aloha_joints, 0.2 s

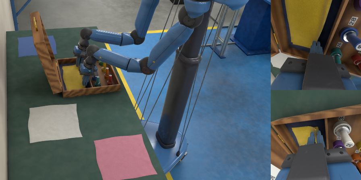R joints 8 3 99 1 -89 83, 495 -269 39, 21 0 -98, -98 2 -21, 11. L joints -38 19 76 -7 -86 -54, 501 -77 39, 21 -1 -98, -98 2 -21, 2. Torso joints 780. Base. Camera 803 1273 1162, -33 -69 -64, -93 34 11
[-0.661, 0.335, 1.334, -0.123, -1.499, -0.937, 0.02, 0.140, 0.044, 1.720, 0.025, -1.553, 1.457, 0.12, 0.780, 0.000, 0.000, 0.000]

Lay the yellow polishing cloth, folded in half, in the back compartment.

[-0.661, 0.335, 1.334, -0.122, -1.500, -0.937, 0.24, 0.140, 0.045, 1.719, 0.025, -1.553, 1.457, 0.23, 0.780, 0.000, 0.000, 0.000]
